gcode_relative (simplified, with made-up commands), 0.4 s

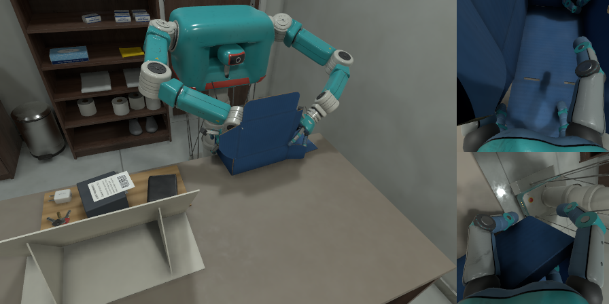R 425 -154 838, -47 -2 -88, -38 91 18, 13, tips 0 -35 123, 49 0 123, 0 -9 110, -7 0 123. L 516 76 873, 12 -78 -61, -63 -53 56, 126, tips 0 73 123, 63 0 123, 0 -76 122, -69 0 123. Base. Camera 1187 -490 1531, -68 33 -65, 39 92 6

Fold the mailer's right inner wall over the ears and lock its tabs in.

T1 G91 G1 X0.3 Y0.3 Z-6.2 A-0.3 B0.6 C0.0 S15.3
T1 M100 (middle) 0.0 6.4 3.2
T2 G91 G1 X0.0 Y0.0 Z0.0 A0.0 B0.0 C0.0 S126.0
